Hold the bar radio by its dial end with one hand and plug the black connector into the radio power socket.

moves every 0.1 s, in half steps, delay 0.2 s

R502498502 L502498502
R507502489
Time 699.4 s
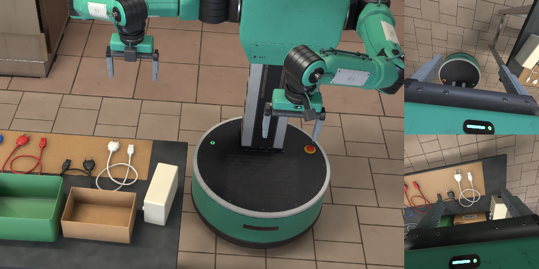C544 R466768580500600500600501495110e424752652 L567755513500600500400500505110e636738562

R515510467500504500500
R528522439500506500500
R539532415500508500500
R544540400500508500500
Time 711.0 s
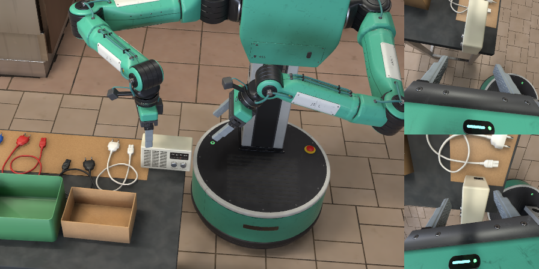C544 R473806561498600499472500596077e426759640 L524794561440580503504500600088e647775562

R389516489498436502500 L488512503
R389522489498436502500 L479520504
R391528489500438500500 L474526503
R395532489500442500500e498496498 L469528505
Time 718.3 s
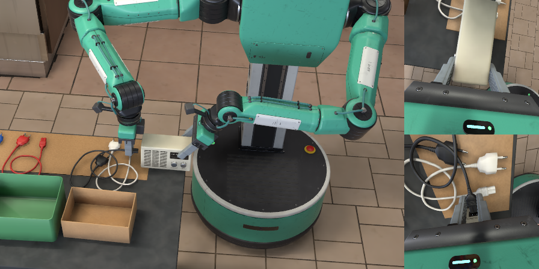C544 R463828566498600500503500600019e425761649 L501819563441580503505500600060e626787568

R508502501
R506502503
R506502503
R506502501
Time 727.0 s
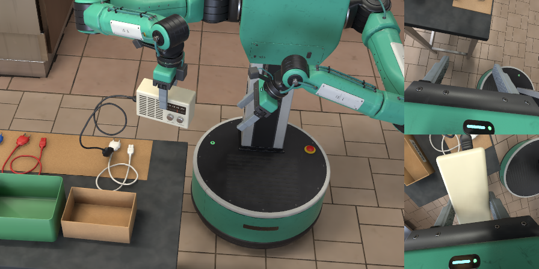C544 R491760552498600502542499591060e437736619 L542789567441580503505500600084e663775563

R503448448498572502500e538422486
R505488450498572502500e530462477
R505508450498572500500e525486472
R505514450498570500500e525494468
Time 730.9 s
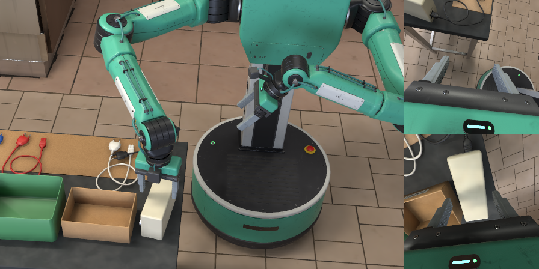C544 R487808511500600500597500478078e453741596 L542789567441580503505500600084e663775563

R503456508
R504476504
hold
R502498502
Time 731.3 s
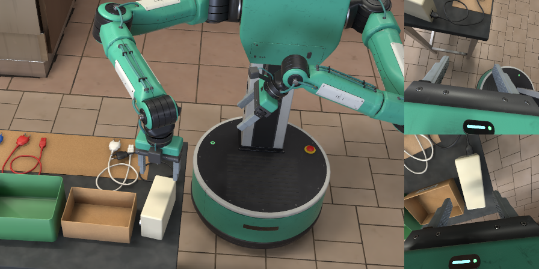C544 R487794513500600500597500478078e452735599 L542789567441580503505500600084e663775563

hold
hold
hold
hold
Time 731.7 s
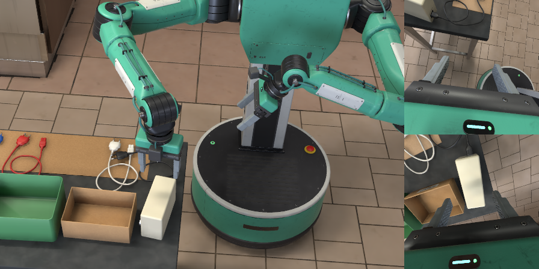C544 R488793513500600500597500478078e452735599 L542789567441580503505500600084e663775563

hold
hold
hold
hold
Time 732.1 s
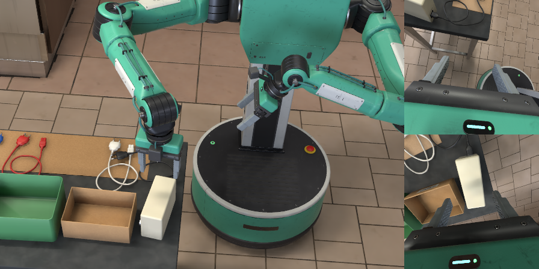C544 R488793513500600500597500478078e452735599 L542789567441580503505500600084e663775563

done
